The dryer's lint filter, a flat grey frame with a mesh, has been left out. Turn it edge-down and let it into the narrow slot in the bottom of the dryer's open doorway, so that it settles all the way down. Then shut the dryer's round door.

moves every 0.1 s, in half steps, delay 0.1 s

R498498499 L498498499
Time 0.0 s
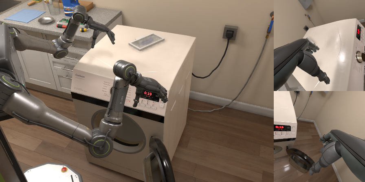C539 R509711489500600500593500537114t518487647i525624648m505625649r485625645l467623622e455723436 L442711631500600500407500463114t518513647i525376648m505376649r485375645l467377622e365722638

Lm500502500
Li498500500m500523498r500513501l500503501
Li495500500m500552482r500549492l502526508
R496498498 Li494500499m502563454r502569465l507563495
Lm503545450r503558437l509571462
Li498499500m502519465r503527449l506545446
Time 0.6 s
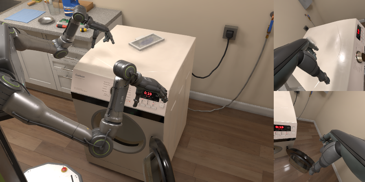C539 R509711489500600500593500537114t518487647i525624648m505625649r485625645l467623622e455723436 L442711631500600500407500463085t518513647i519376648m506444607r487448608l473442616e365721638

Ll501512458
Lm500501492l500500484
Li499503501r500499495l500499493
L519494516504498496500t500497501i499509502m500500496l501499496
L549490545512494490500t500493501i500512501
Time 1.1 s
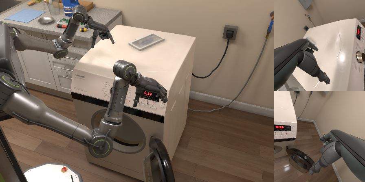C539 R509711489500600500593500537114t518487647i525624648m505625649r485625645l467623622e455723436 L442711632500600500407500463081t518512647i518379649m507448589r488452580l474454572e365721638

L580488569516492486500t500490501i500512501
L595488579521490484500t500489500i500504500
L601492580525490481500t500496500i500503500
L603492576528488480500t500496500
L604496574532486480500t500497500i500502500
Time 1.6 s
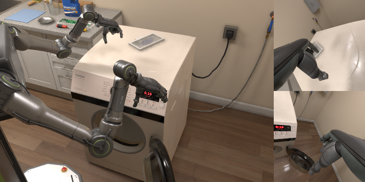C539 R509711490500600500593500537114t518487647i525624648m505625649r485625645l467623622e455723436 L463709649510598515411516458063t518500648i518391649m507448588r488452579l475454571e373720634

L608500570535484479500t500488501i500509501m500500497r500500497l500500498
L611506565537484480500t500499500i500499500m500499500r500500499l501500500
L614510559539482479500m500500501r500500501l500500501
L609516555542482479500i500495499
L602522551544480479500
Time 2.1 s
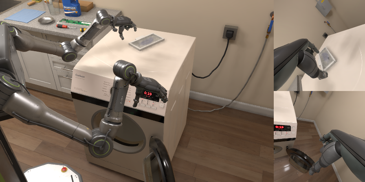C539 R509711489500600500593500537114t518487647i525624648m505625649r485625645l467623622e455723436 L488710665519589540420538454060t518497648i518391649m507448588r488452579l475454571e386720622

L593526551545482478500
L584528551546484476500
L576530554544490475500
L568532552542498474500
L560530550539508475500
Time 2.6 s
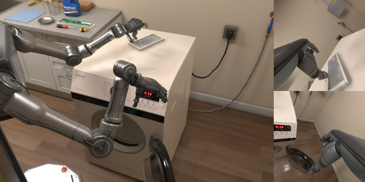C539 R509711489500600500593500537114t518487647i525624648m505625649r485625645l467623622e455723436 L507716678526569568433563461060t518498648i518391649m507448589r488452579l474454571e394720613

L551526546535516479500
L541522543529522483500
L532520543523528489500
L524518541516532495500
L518516540511532501500
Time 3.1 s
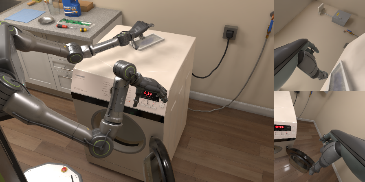C539 R509711489500600500593500537114t518487647i525624648m505625649r485625645l467623622e455723436 L518720690546549574436576488060t518498648i518391649m507448589r488452579l474454571e395715616

L509514536505530507500
R498498499 L500512531502528510500
L496506527501526512500
L492504525498524513500
L489504521497524514500
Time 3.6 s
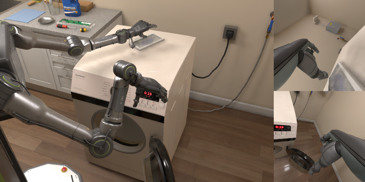C539 R509711489500600500593500537114t518487647i525624648m505625649r485625645l467623622e455723436 L520724696555551566430572502060t518498648i518391649m507448589r488452579l474454571e396707624

L485498517496522516500
Re500500504 L483496512496522518500e498464530
L479492510496520518500
L477496506494522521500
L474486507494524530500
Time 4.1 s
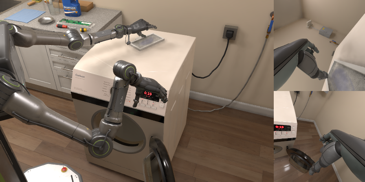C539 R510711489500600500593500537114t518487647i525624648m505625649r485625645l467623622e455723436 L518725700557561555422562513060t518498648i518391649m507448589r488452579l474454571e395700630

L468488497493524537500
L465488489494520539500
L463490484495516542500
L462492478495510545500
L463494475499506547500
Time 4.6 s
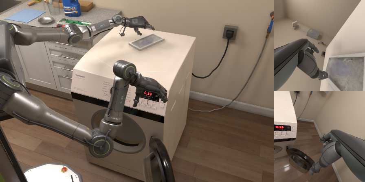C539 R509711489500600500593500537114t518487647i525624648m505625649r485625645l467623622e455723436 L511725697542578545409536522060t518498648i518391649m507448589r488452579l474454571e394693636

L462492472501502547500
L463492470504498547500
L463492466504494547500
L465494467505490543500
L475494474504492529500
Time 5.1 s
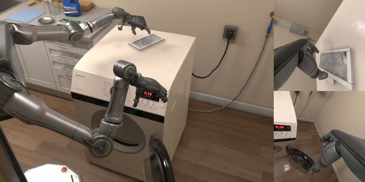C539 R509711489500600500593500537114t518487647i525624648m505625649r485625645l467623622e455723436 L503725692516586548402507520060t518498648i518391649m507448589r488452579l474454571e397690634

hold
hold
L497496496501500503500
hold
hold
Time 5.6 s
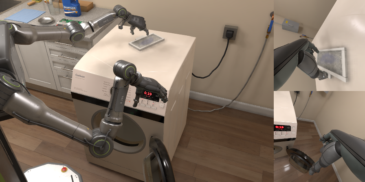C539 R509711490500600500593500537114t518487647i525624648m505625649r485625645l467623622e455723436 L502724691509587549402500518060t518498648i518391649m507448589r488452579l474454571e398689633

hold
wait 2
L495496497
L494494495
hold
L493496496
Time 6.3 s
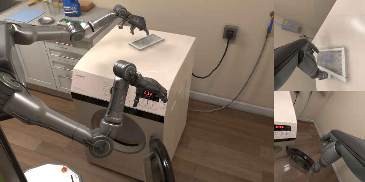C539 R509711489500600500593500537114t518487647i525624648m505625649r485625645l467623622e455723436 L502724690509587549402500518060t518498648i518391649m507448589r488452579l474454571e398690633

hold
hold
hold
R498500499 L497500496
R498512499e500514504 L497512496e509504496
R498530499e500532504 L497528496e509520496
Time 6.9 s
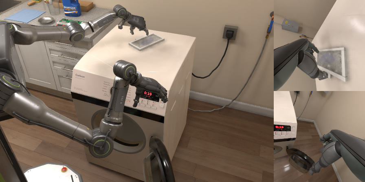C539 R509712490500600500593500537114t518487647i525624648m505625649r485625645l467623622e455723436 L501725690509587549402500518060t518498648i518391649m507448589r488452579l474454571e398690633

R497544496e501546503 L496542498e508536497
R499544497e501548503 L496544498e508536497
R498532499e501536503 L496530498e508526497
hold
hold
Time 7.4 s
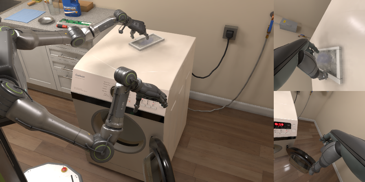C539 R510720490500600500593500537114t518487647i525624648m505625649r485625645l467623622e455731436 L502733690509587549402500518060t518498648i518391649m507448589r488452579l474454571e398699633

hold
hold
R499500497 L497500496
hold
L499508497
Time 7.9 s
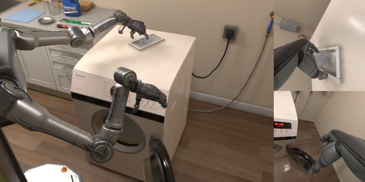C539 R510720489500600500593500537114t518487647i525624648m505625649r485625645l467623622e455732436 L501733690509587549402500518060t518498648i518391649m507448589r488452579l474454571e398699633

L503524499499500497500
L504544497
L504554497
L497550496500504500500
L489528495500506500500
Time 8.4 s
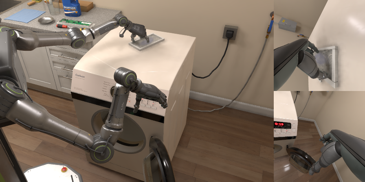C539 R510720489500600500593500537114t518487647i525624648m505625649r485625645l467623622e455732436 L503742690510587549402500519060t518498648i518391649m507448589r488452579l474454571e398700632

L473510491497514501500
L451504487495522502500
L435504483494530504500
R497498501 L426502483493534505500
L425502480493536505500
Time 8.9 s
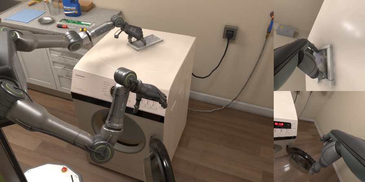C539 R509720489500600500593500537114t518487647i525624648m505625649r485625645l467623622e455732436 L494743687516588545406500535060t517497648i517391649m507448589r488452579l474454571e389708637

L425502480493536505500t502501500
L428502479490536506500
L427502481490536506500i502501501
L427502481490536506500
L427504481492536507500
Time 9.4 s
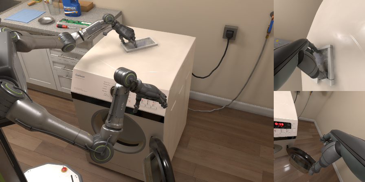C539 R509720489500600500593500537114t518487647i525624648m505625649r485625645l467623622e455732436 L480742683524590535419499558059t518497648i517391649m507448589r488452579l474454571e376713644

L426504483492536507500t502502499i502501500
L426504483492538507500t501499500i501502500r500500499
L426504483492538507500t500494500i501506500m500500497r500500497l501500498
L428504482492536507500t500492501i501509501m500500496r500500496l501500497
L442490487492528507500t501496501i501505501
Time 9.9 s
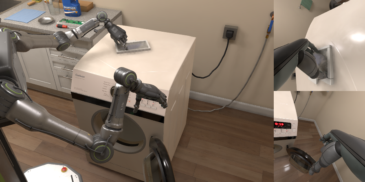C539 R509720489500600500593500537114t518487647i525624648m505625649r485625645l467623622e455732436 L464742678529593522439500579052t516492648i517396650m507448585r488452576l475454569e366713650

L468458497493510505500t502500500i501502500m500500496r500500496l501500497
L497442510495490506500t502503500i501498500m500500496l500500497
L521450520494472504500t501506499i500494499m500500504r500500502l500500502
L532474525494460504500t500505500m500500506r500499504l500500502
L538492530494454504500r500499504
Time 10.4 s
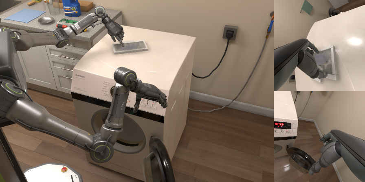C539 R509720490500600500593500537114t518487647i525624648m505625649r485625645l467623622e455732436 L464735681524595520431502573058t518496648i518392649m507449587r488452576l475454569e367708652

L539496533494454504500r500500502l500500502
L539498533496454504500r500500502
L539498533496454504500
L539498533496452503500
L539496533496452503500
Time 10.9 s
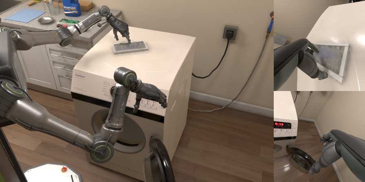C539 R509720490500600500593500537114t518487647i525624648m505625649r485625645l467623622e455732436 L472735689513597522411502545060t518497648i518391649m507448588r488452579l474454571e375704649

L539498533496452503500
L539498533496454503500
L539498533496454503500
L533498528496460503500
L521496515
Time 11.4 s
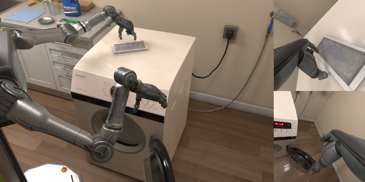C539 R510720490500600500593500537114t518487647i525624648m505625649r485625645l467623622e455732436 L481736697502598520400500510060t518497648i518391649m507448588r488452579l474454571e386697645

L506496505500488500500
hold
hold
hold
L495502506503486499500t500503499i500497500
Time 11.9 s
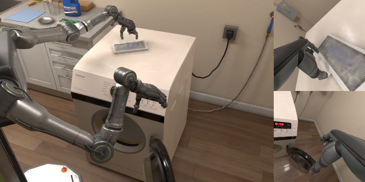C539 R509720490500600500593500537114t518487647i525624648m505625649r485625645l467623622e455732436 L482736698502598520400500507060t518497648i518391649m507448588r488452579l474454571e387695645

L491506513503474499500t500505499i500495500
L486510520503464499500t500505500
L485512521502462501500
L485520517502468501500
L491524509500476500500
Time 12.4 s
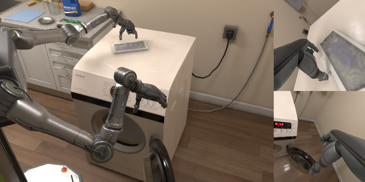C539 R509720490500600500593500537114t518487647i525624648m505625649r485625645l467623622e455732436 L480739702497598521401500484068t518503648i518387649m507448588r488452579l474454571e385700644

L494528504500486500500
L496528498
L495526497
L496522496
L497512496503500499500
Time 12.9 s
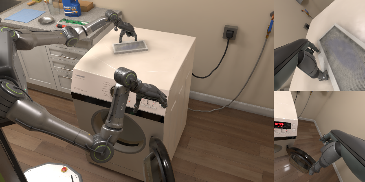C539 R509720490500600500593500537114t518487647i525624648m505625649r485625645l467623622e455732436 L479745703495598520403500478068t518503648i518386649m507448588r488452579l474454571e385703643

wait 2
Lt501499500
hold
Lt501498500i500503500
L497498496t501495500i500506500
L498494495t501494500i500506500
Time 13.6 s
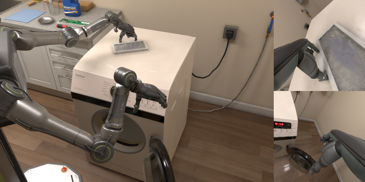C539 R509720489500600500593500537114t518487647i525624648m505625649r485625645l467623622e455732436 L479745703496598521403500478065t518501648i518390649m507448588r488452579l474454571e385703643

Lt500494500i500507500
Lt500494500i500507500
Lt500494500i500507500
Lt500494500i500507500
Lt500499500i500506500
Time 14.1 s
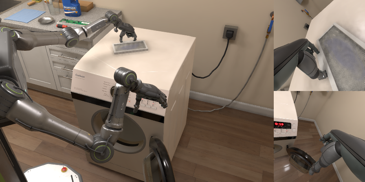C539 R509720490500600500593500537114t518487647i525624648m505625649r485625645l467623622e455732436 L479745703496598521402500478053t518495648i518400649m507448588r488452579l474454571e385703643

Lt500497500i500503500
Lt501492500i501507500m500500498r500500498l501500499
L499492497500502500500t501487500i501510500m500500496r500500496l501500497
L502464492503510499500i501511500
L506432483507516499500t500486500i501513500m500500496r500500496l501499497
L510408471512522499500m500500496r500500497l501499497
L508404462512522499500r500500497l501499497
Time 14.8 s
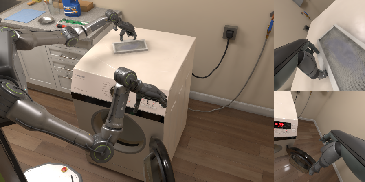C539 R509720490500600500593500537114t518487647i525624648m505625649r485625645l467623622e455732436 L481737701498597525401502486051t518493648i518400649m507448582r489452574l475453566e385702644

L506410452512522499500m501500496r500500497l500500497
L502416443509520500500t500487500m501500496r500499497l500500497
L500424433509514500500r499499497
L498430423509508500500m500499497r499499497l500499498
L497440416510504498500
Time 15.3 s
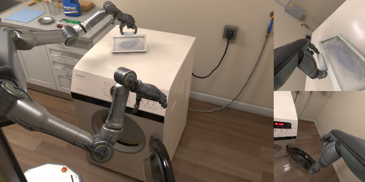C539 R509720490500600500593500537114t518487647i525624648m505625649r485625645l467623622e455732436 L482721691502595532400503498051t518493648i518400649m508448577r488451569l475452562e384703643

L497448416510502498500m500499498r500499498l500499499
L497466438
Lr500498499l500499499
hold
L497498496499500502500
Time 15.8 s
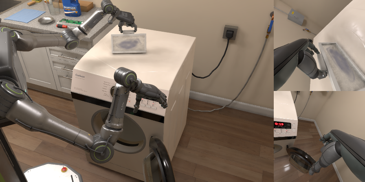C539 R509720489500600500593500537114t518487647i525624648m505625649r485625645l467623622e455732436 L482713678504593538400504500052t518493648i518400649m508447575r488450567l474451561e385707641

hold
hold
hold
hold
L499496497
L501496498
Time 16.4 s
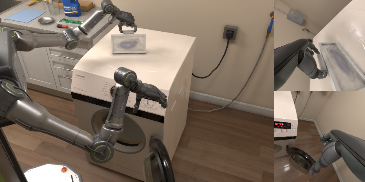C539 R509720489500600500593500537114t518487647i525624648m505625649r485625645l467623622e455732436 L482713678503593537400503500052t518493648i518400649m508447575r488449567l474450560e386706641

hold
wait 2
Lt501484500i501516499
Lt502474498i502526497m500500501l500500501
Lt502467497i502532495
Lt502467496m499500500
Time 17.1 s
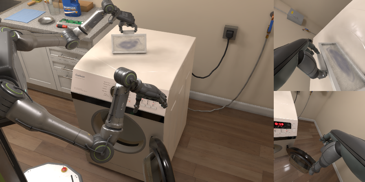C539 R509720489500600500593500537114t518487647i525624648m505625649r485625645l467623622e455732436 L482713678503593537400503500051t518492648i518401649m508447576r488449567l474450561e386706640

Lm500500499l501500500
Lr500500499
hold
Rt500502501i500498501m500498500r500498500l500499501 L498494490
R503500499501494498500t500505501i500495501m500495500r500495500l500497502 L498480454498502499500
R510504498501490498500m500495500r500495500 L500464415497504501500
R514506498502486496500t500506500i500495500m500495500r500495500l500497501 L498456383497506501500
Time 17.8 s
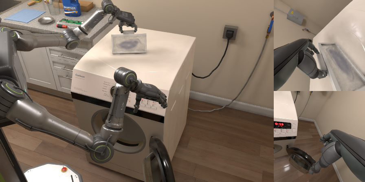C539 R510720490500600500592500539112t518491648i525620649m505621649r485621645l466621624e455731435 L482711675503593537400504500050t518492648i517401649m508447575r488449567l474450561e387707639

R515506496502484496500t500505500i500496500m500495500r500495500l500496502 L497454371496508503500
R515506496502484496500t500505500i500496500m500495500r500495500l500495502 L495462368496510500500
R516506499500484496500t500505500i500496500m500495500r500495500l500495502 L493468367496512500500
R515504501500484496500t500505500i500496500m500495500r500495500l500495502 L488478367496514498500
R515504501502484496500t500505500i500497500m500495500r500495500l500495502 L487484366496516498500
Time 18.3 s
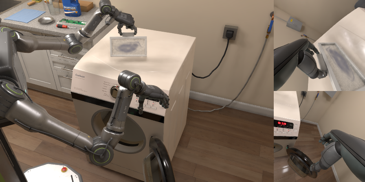C539 R514722490503600500587498549096t518499648i525613650m505614649r485614645l468609629e455731432 L482704647506594535400504507050t518492648i517401649m508447575r488449567l474450561e394712629

R513504500502484496500t500505500i500496500m500495500r500495500l499495501 L482492366496518496500
R513506500502484496500t500505500m500495500r500495500 L480498365494518495500
R513506500502484496500t500505500i500496500m500495500r500495500l500497500 L478508366495520493500
R515506501502484496500t500505500i500496500m500495500r500495500l500497499 L474514368493522492500
R515504501502484496500t500505500m500495500r500495500l500497500 L471524371494526490500t500468496
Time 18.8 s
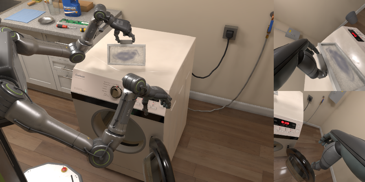C539 R518724490505600501580496560081t518507648i525607650m505606649r485606645l467602630e455730429 L479703618515594531403509520050t518492648i517401649m508447575r488449567l474450561e398723614

R515504501502484496500t500504500i500496500m500495500r500495500l500496500 L465530373492528489500
R515504501500484496500t500504500i500496500m500495500r500495500l500495500 L458540378492528489500
R513506500500484496500t500504500i500496500m500495500r500495500 L453548385493528487500
R513504500502484496500t500504500i500496500m500495500r500495500l500496500 L446560394493528487500
R513504500502486496500t500504500i500496500m500495500r500495500l500496500 L438572404492528489500
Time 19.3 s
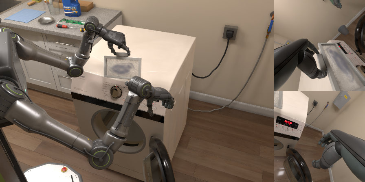C539 R522725490507600502572494569068t518513648i525601649m505598649r485598645l467595630e455729426 L472711591529593523410519539050t517492648i517401649m508447575r488449567l474450561e393740595

R514504503503486495500t500504500i500496500m500495500r500495500l500495500 L431582419494526490500
R514506503503484495500t500504500i500496500m500495500r500495500l500496500 L427590432495524493500
R513506502502484496500t500504500i500495500m500495500r500495500l500496500 L424596446496522494500
R513506500502484496500t500504500i500495500m500495500r500495500l500495500 L424602455496522494500
R513504500502484496500t500504500i500495500m500495500r500495500l500495500 L424606464499520493500
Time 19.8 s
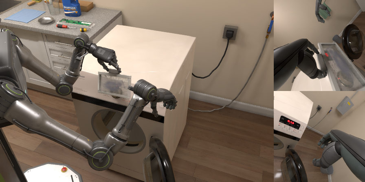C539 R525727490509600505563491577055t518519648i525594649m505590649r485590645l467588630e456728424 L458730575539591514420526554050t517492648i517401649m508447575r488449567l474450561e373759576

R514504503502484496500t500504500i500495500m500495500r500495500l500495500 L423610470499520493500
R514504503502484496500t500504500i500494500m500495500r500495500l500495500 L428612475499518493500
R514506503501486494500t500504500i500494500m500495500r500495500l500495500 L430616478499516493500
R515506501501486494500t500504500i500494500m500495500r500495500l500495500 L438618480498514490500
R513506500503484495500t500505500i500494500m500495500r500495500l500495500 L445622481497514487500
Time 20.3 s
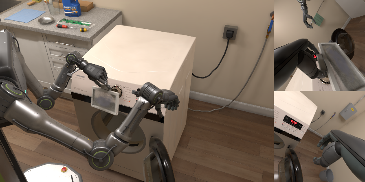C539 R529729491511599507553488584040t518525648i525585650m505582649r485582645l467580630e457726424 L443755568546588508430531564050t516492648i517401649m508447575r488449567l474450561e343772560

R513504500502484496500t500505500i500494500m500495500r500495500l500494500 L453626483497510483500
R513504500502484496500t500505500i500494500m500495500r500495500l500494500 L460628487496508480500
R515504501502484496500t500505500i500494500m500495500r500495500l501494500 L469632491496504480500
R515506501502484496500t500505500i500494500m500495500r500495500l501494500 L476634495497500479500
R513506502502484496500t499505500i500494500m500495500r500495500l500494500 L486634497498496477500
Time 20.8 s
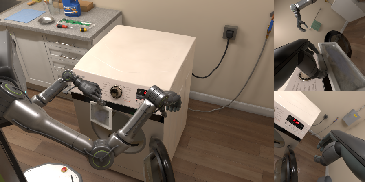C539 R533730490513599510541486590023t518533648i525575650m505573649r485573645l467570630e458724423 L435785565559581503440541568050t516492648i517401649m508447575r488449567l474450561e317774550

R513506502503486495500t499505500i500493500m500495500r500495500l500494500 L493634501501494476500
R513504500503486495500t500505500i500493500m500495500r500495500 L504634506505490476500
R513506500503484495500t500506500i500493500m500495500r500495500 L511632510509488478500
R513506500502484496500t500506500i500493500m500495500r500495500 L518626513513486479500t503468496
R513506502502484496500t500506500i500494499m500495500r500495500 L523618516513484482500
